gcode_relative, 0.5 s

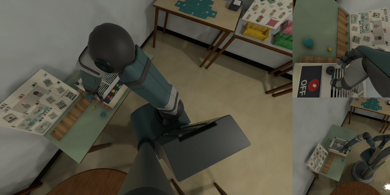R 380 380 902, 29 -26 -92, 11 96 -24, 43, tips 15 18 125, 24 76 125, 7 76 125. Base. Camera -8 152 1573, 34 -13 -93, -37 -93 0

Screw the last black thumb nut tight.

G91 G1 X2.9 Y1.7 Z12.1 A-22.5 B2.2 C56.0 S43.4
